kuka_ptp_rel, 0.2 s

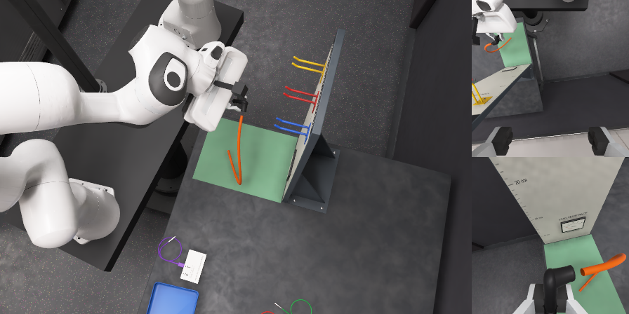R joints 46 -17 11 147 -69 34 -63, 366 28 1063, 74 11 -66, -1 -98 -18, 11. L joints 14 -12 1 80 0 112 16, 476 242 1410, 0 0 -100, 0 100 0, 80. Camera 556 -348 1955, -15 26 -95, 91 42 -3

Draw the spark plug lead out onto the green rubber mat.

R: PTP_REL {A1 0.55, A2 2.98, A3 -1.13, A4 -0.55, A5 1.85, A6 -1.48, A7 -8.75}
R: GRIP(0.0)
